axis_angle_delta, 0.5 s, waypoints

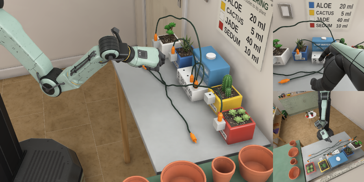R 707 21 135, 6 57 -82, 100 2 9, 45, tips 18 13 145, 20 100 147, 8 53 89, -14 49 80. Camera 792 -1160 907, -10 79 -61, 99 9 -5

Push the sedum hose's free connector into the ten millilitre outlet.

position: -4.5 13.1 -6.9; rotation: -0.21 0.10 0.97 32.1; gripper: 4.5; thumb: 0.1 0.0 0.0; middle: 0.0 0.0 0.0; ring: 0.0 0.0 0.0
